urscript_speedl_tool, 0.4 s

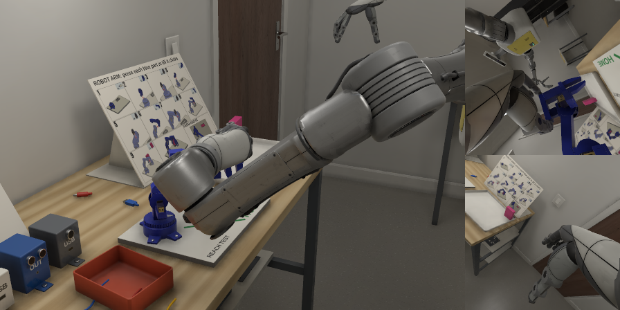R 398 243 1641, 0 100 0, -98 0 21, 104, tips 9 -10 133, 25 112 135, 6 113 135, -11 113 131. L -24 338 954, -25 6 97, -96 15 -26, 38, tips 13 -14 134, 16 -88 135, 7 -49 67, -12 -47 60. Camera 545, 0 36 93, 100 0 0

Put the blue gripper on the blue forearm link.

speedl(in_tool([-0.001, -0.001, 0.000, 0.00, 0.00, 0.00]), a=5) # right
rq_move(0) # right
set_thumb([0.000, 0.000, 0.000]) # right
set_index([0.000, 0.000, 0.000]) # right
set_middle([0.000, 0.000, 0.000]) # right
set_ring([0.000, 0.000, 0.000]) # right
speedl(in_tool([0.005, 0.008, -0.007, 0.00, 0.00, 0.00]), a=5) # left
rq_move(198) # left
set_thumb([-0.003, 0.000, 0.000]) # left
set_index([0.000, 0.000, 0.000]) # left
set_middle([0.000, 0.000, 0.000]) # left
set_ring([0.000, 0.000, 0.000]) # left
